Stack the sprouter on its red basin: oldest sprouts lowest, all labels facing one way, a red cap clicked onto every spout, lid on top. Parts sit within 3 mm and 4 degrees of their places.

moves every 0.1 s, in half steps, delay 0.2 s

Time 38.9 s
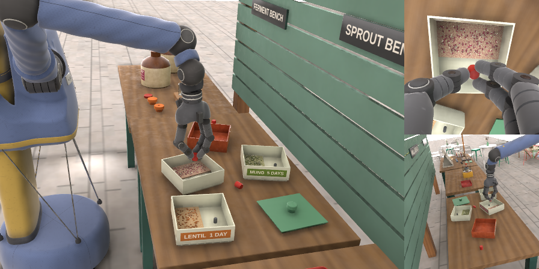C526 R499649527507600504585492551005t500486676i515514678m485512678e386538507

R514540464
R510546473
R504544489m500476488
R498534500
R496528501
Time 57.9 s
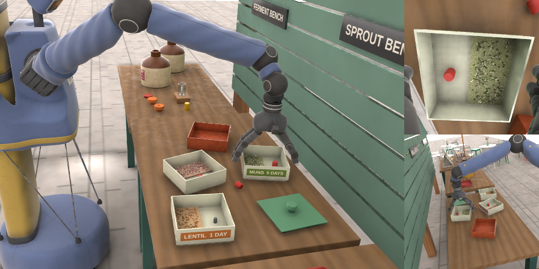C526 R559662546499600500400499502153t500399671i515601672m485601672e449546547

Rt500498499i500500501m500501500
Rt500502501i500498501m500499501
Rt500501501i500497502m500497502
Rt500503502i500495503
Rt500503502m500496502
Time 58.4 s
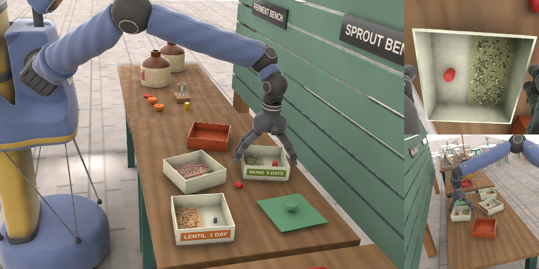C526 R560662546500600500400500502153t500403673i515597674m485597674e449546547

Rt500503502i500496502m500496502
Rt500503502i500495502
Rt500504501i500495501m500497501
Rt500504501i500494501m500493501
Rt500504500i500495500
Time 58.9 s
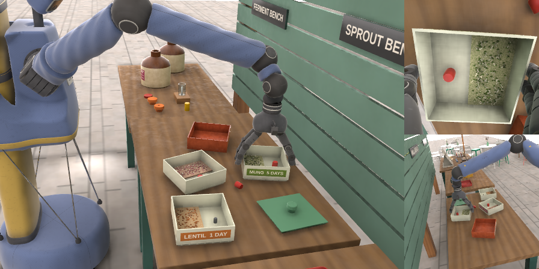C526 R560662546500600500400500502153t500407676i515590678m485591677e449546547

Rt500504500i500501500m500495500
Rt500504500i500502500m500495500
Rt500501501i500498501m500498501
Rt500506503i500491502m500494502
Rt500512504i500487502m500490503
R496494501t500514504i500489502m500488503
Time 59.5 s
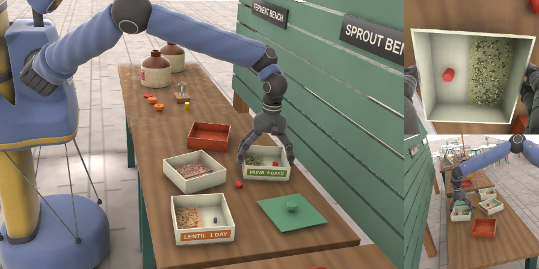C526 R560663546500600500400500502151t500413677i515587678m485584678e449546546

R493480506500506500500t500515503i500490502m500488503
R487462515500516500500
R464442541500542500500i500489503m500487503
R441432567498568500500t500513504e466486469
R427436584498580500500e463500453
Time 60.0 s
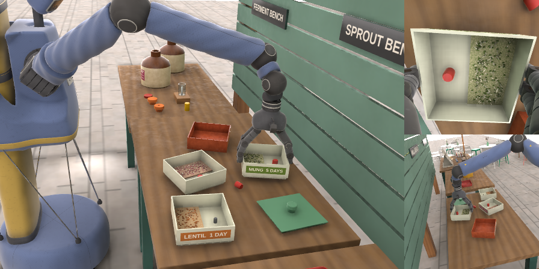C526 R559660547500600500400500507146t500415677i515583678m485583678e447545546

R424450589500582502500e467506456
R424468587500580502500
R424478587501578504500
R424482587502574502500
R427486584502572502500
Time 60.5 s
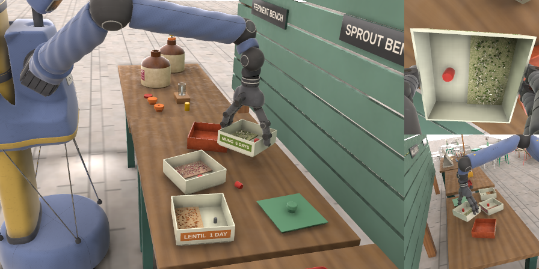C526 R542647567501600499427501568147t500414677i515583678m485583678e436542535

R427486583502572502500
R429490584503570503500e495500495
R432490579503566503500e487472513
R441490567500554502500e482454527
R458490549500536502500e485462524
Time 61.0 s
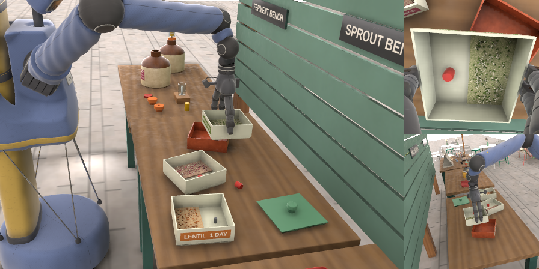C526 R523644588501600499484501599147t500414677i515583678m485583678e431542529

R477494526502518502500e494484512
R490498510e500498502
R497496503502502502500e502502500
hold
hold
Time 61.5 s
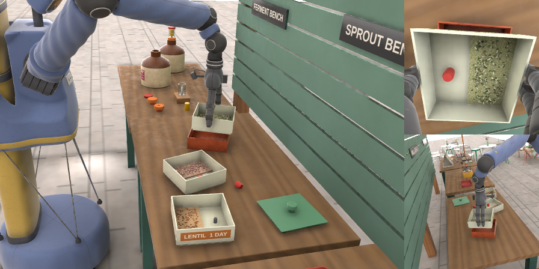C526 R514644598500600499514501599147t500414677i515583678m485583678e427534534

R497494503
hold
hold
R488504503501500496500
R481514504501500494500
R479520505
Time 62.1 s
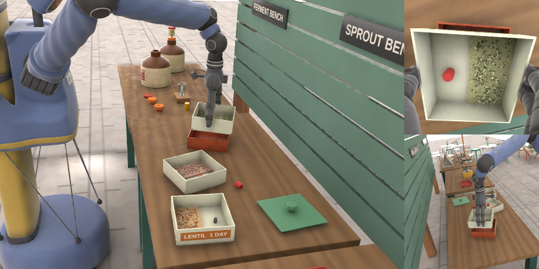C526 R514644598500600500514500599147t500414677i515583678m485583678e427534534

R484522504501502496500
R490520502
R494512501
R497508503
R497508503
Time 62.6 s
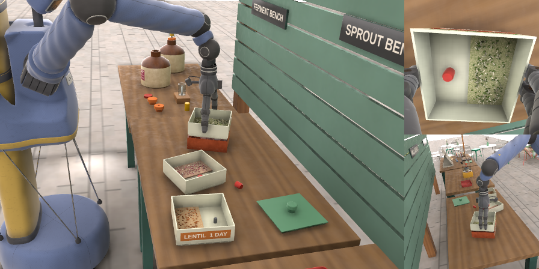C526 R511650599504600501515499599147t500414677i515583678m485583678e426538529

R498508500
R498506500
hold
hold
R496498501t500510503i500491503m500491503
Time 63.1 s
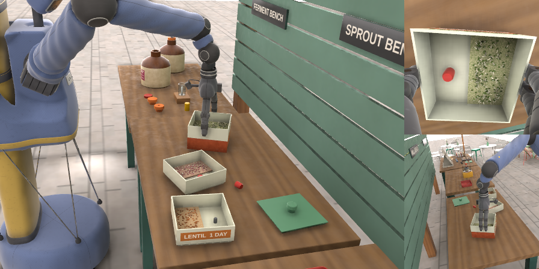C526 R511653599504600501515499599147t500414677i515583678m485583678e426539529

Rt500503501i500497501m500497501
R498498500t500499500i500501500m500501500
Rt500498500i500502500m500502500
Rt500497500i500503500m500503500
Rt500497500i500504500m500504500
Rt500489495i500511496m500512496
Rt500490495i500510496
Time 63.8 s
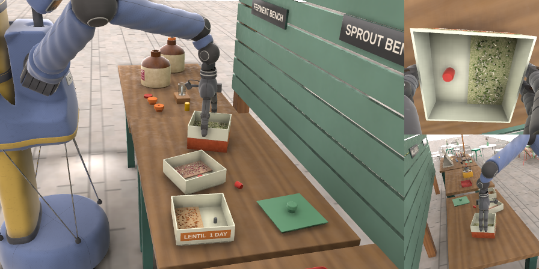C526 R511653599504600501515499599153t500410677i515587678m485587678e427539529

Rt500493496i500508496
Rm500503498
hold
hold
hold
hold
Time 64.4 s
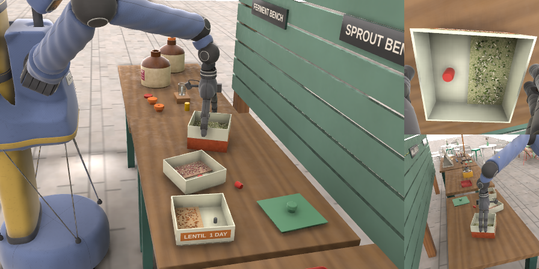C526 R511653599504600501515499599153t500400672i515598674m485598674e426539529

R497494503
R497482503
R498464498
R494440481500508500500
R490428455498518500500
R479446419498532502500
R475476391498542502500e453532437
